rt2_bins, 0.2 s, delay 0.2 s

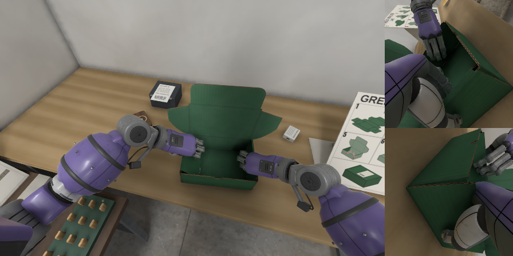R 492 -104 33, 67 6 -74, -9 100 -1, 7, tips 15 43 122, 21 65 124, 4 65 124, -13 64 121. L 452 111 64, 39 -5 -92, -11 99 -10, 36, tips 15 -21 124, 21 -73 125, 4 -73 125, -13 -73 122. Base. Camera 143 19 573, 63 16 -76, 24 -97 0

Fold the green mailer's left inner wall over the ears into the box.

0 128 128 128 128 128 128 255 128 128 128 128 128 128 128 128 128 128 128 128 132 128 120 135 102 129 160 128 128 128 128 128 128 128 128 128 128 128 128 128 128 128
